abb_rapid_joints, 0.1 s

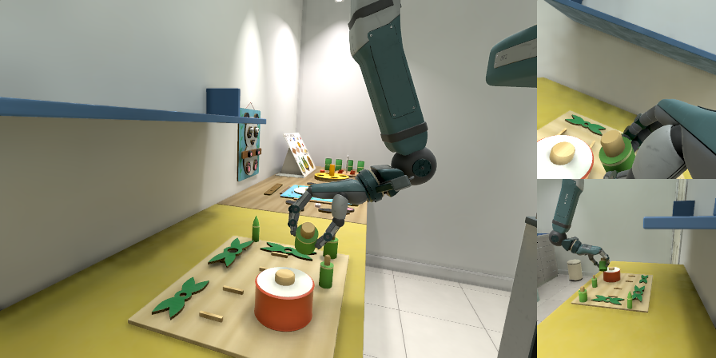R joints 3 84 119 -83 27, 487 4 121, 44 25 -87, 86 -41 32, 35, tips 15 20 124, 20 70 125, 4 69 125. Torso joints 898. Camera 563 521 324, 0 -98 -19, -100 -1 4
MoveAbsJ [3.3,83.9,119.3,-83.1,26.7], vmax, fine, tool0;
g_MoveTo 34.6;
Set_thumb [15.3,19.9,124.0];
Set_index [20.4,69.6,125.0];
Set_middle [3.6,69.4,125.3];
Set_torso [898.2];

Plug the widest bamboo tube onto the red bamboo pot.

MoveAbsJ [2.3,85.1,118.1,-84.7,33.9], vmax, fine, tool0;
g_MoveTo 20.1;
Set_thumb [16.4,39.9,119.3];
Set_index [20.4,57.4,121.7];
Set_middle [4.6,60.4,122.3];
